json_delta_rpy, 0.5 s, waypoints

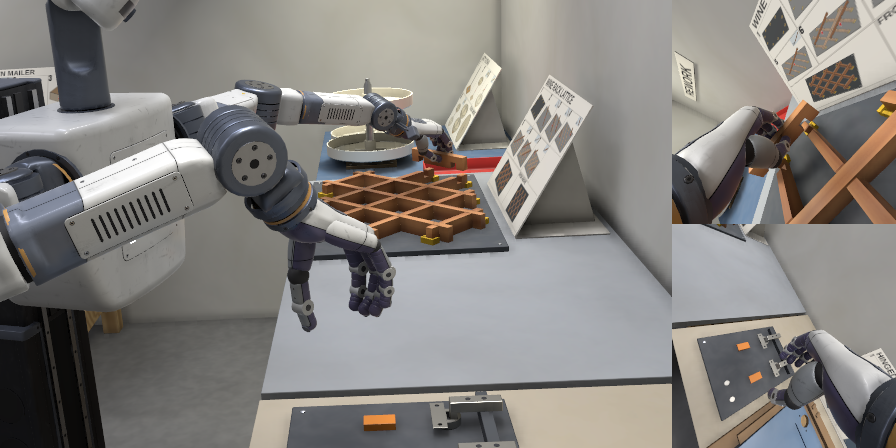R 501 -261 224, 0 0 -100, 57 82 0, 50, tips 15 14 125, 21 79 126, 4 79 125, -12 80 122, -27 82 109. L 335 962 83, 7 40 -91, -66 -66 -34, 7, tips 22 -58 115, 24 -83 126, 2 -78 126, -13 -83 122, -28 -85 109. Base. Camera 806 -1104 598, -32 90 -30, 95 31 -6

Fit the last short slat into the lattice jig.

{"right": {"position": {"x": -0.2, "y": -0.5, "z": 0.0}, "rotation": {"roll": -0.1, "pitch": 0.0, "yaw": -0.1}, "thumb": {"thumb_x": -0.1, "thumb_y": 0.2, "thumb_z": 0.0}, "index": {"index_x": 0.1, "index_y": 0.3, "index_z": 0.0}, "middle": {"middle_x": 0.2, "middle_y": 0.5, "middle_z": 0.1}, "ring": {"ring_x": 0.0, "ring_y": 0.7, "ring_z": 0.0}, "little": {"little_x": 0.1, "little_y": 0.0, "little_z": 0.0}}, "left": {"position": {"x": -2.9, "y": 19.3, "z": -13.8}, "rotation": {"roll": 1.1, "pitch": -0.2, "yaw": 2.4}, "grip": 0.00, "thumb": {"thumb_x": 1.5, "thumb_y": -20.4, "thumb_z": -16.6}, "index": {"index_x": -0.6, "index_y": 14.1, "index_z": -1.0}, "middle": {"middle_x": 0.7, "middle_y": 11.3, "middle_z": -2.4}, "ring": {"ring_x": 0.0, "ring_y": -0.2, "ring_z": 0.0}, "little": {"little_x": -0.1, "little_y": 0.1, "little_z": 0.0}}}
